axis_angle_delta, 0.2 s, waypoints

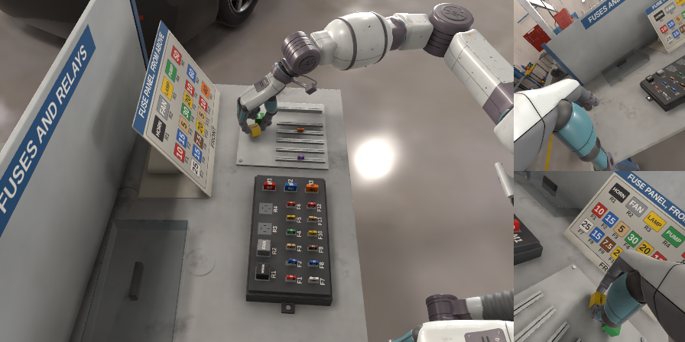R 765 -461 39, 4 0 -100, 95 30 4, 11, tips 22 36 153, 23 80 154, 9 55 91. L 501 247 288, 0 0 -100, -100 0 0, 119, tips 22 14 152, 30 -130 154, 6 -130 154. Camera 740 411 905, 1 -63 -77, -100 -4 1

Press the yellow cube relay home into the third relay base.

right position: 0.0 0.0 3.9; rotation: 0.19 0.43 0.88 0.7; gripper: 0.0; thumb: 0.1 1.3 -0.4; index: 0.2 -1.4 -0.3; middle: 0.0 -0.1 -0.5
left position: 0.0 0.0 0.0
